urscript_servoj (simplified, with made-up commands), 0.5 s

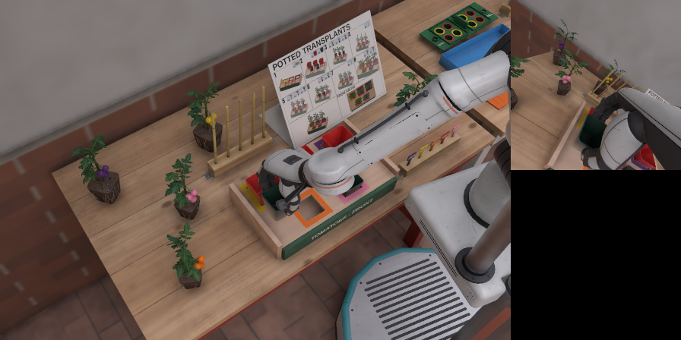R joints -77 18 118 -69 47 96, 291 501 983, 0 1 -100, 98 21 1, 63, tips 21 23 176, 34 107 178, 9 107 178, -14 60 79, -31 60 72. Torso joints 595. Base. Camera -356 825 2119, 54 -21 -82, -37 -93 0
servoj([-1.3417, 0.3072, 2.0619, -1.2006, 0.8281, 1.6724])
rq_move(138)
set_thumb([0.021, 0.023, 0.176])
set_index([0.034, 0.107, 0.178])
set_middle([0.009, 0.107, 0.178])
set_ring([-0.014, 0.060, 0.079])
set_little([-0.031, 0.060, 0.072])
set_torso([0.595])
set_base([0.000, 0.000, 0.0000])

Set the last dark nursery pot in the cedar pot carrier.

servoj([-1.2388, 0.2114, 2.3432, -1.4107, 0.6615, 1.9292])
rq_move(165)
set_thumb([0.021, 0.033, 0.175])
set_index([0.033, 0.101, 0.177])
set_middle([0.009, 0.103, 0.177])
set_ring([-0.015, 0.060, 0.079])
set_base([0.000, 0.000, -0.0001])
